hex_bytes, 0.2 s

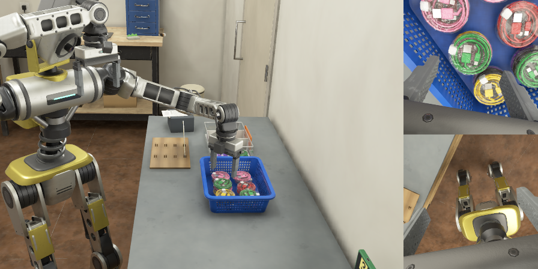R -283 385 1168, 0 100 0, -69 0 -72, 110. L 101 705 1281, 0 100 0, 78 1 -63, 77. Base. Camera 805, 1 41 91, 100 -4 0

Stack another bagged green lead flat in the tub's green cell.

8008008008008008000008078058038008008004C2800800800
